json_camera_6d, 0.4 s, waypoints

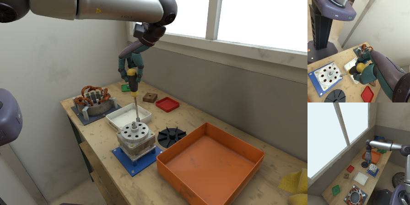R -73 -85 607, 5 86 51, -92 -16 37, 25, tips 15 27 125, 24 67 125, 6 67 125, -10 41 61, -22 40 55. Base. Camera 1360, -5 -86 -51
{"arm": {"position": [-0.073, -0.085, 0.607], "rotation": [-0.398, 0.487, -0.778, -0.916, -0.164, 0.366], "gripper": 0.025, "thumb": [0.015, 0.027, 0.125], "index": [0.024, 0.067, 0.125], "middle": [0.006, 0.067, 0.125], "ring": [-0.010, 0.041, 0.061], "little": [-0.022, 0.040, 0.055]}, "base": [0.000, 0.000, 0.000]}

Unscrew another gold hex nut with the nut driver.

{"arm": {"position": [-0.074, -0.094, 0.601], "rotation": [-0.398, 0.487, -0.778, -0.916, -0.164, 0.365], "gripper": 0.010, "thumb": [0.015, 0.033, 0.123], "index": [0.024, 0.064, 0.124], "middle": [0.006, 0.064, 0.125], "ring": [-0.010, 0.041, 0.061], "little": [-0.021, 0.040, 0.055]}, "base": [0.000, 0.000, 0.000]}
